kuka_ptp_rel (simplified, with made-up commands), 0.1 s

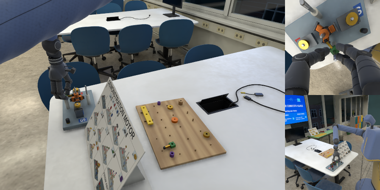R joints 108 14 -115 115 -64 8 -11, 619 51 108, -1 1 -100, -94 -34 0, 13, tips 0 -19 176, 15 18 177, -15 17 178. Torso joints 620. Base. Camera 123 -710 650, 71 43 -56, 51 -86 -1

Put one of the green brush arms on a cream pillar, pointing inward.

PTP_REL {A1 -0.26, A2 0.16, A3 0.35, A4 0.10, A5 -0.42, A6 -0.34, A7 3.71}
GRIP(0.0)
